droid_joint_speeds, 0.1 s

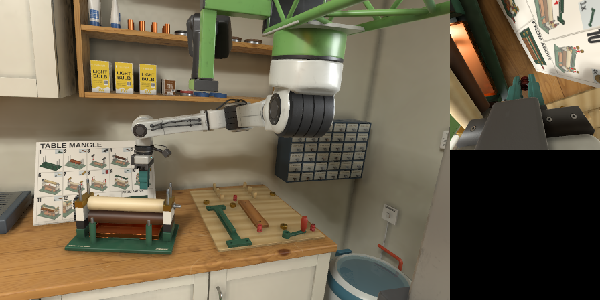R joints 3 81 -99 85 82 -81 6, 831 331 1030, 0 0 -100, 98 -21 0, 16. Torso joints 575. Base. Camera -210 300 1423, 94 -25 -23, -24 -97 6

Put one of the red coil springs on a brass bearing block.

[-0.39, 0.06, 0.12, -0.12, 0.07, -0.10, 0.25, 0.91, 0.003, 0.000, 0.000, 0.00]
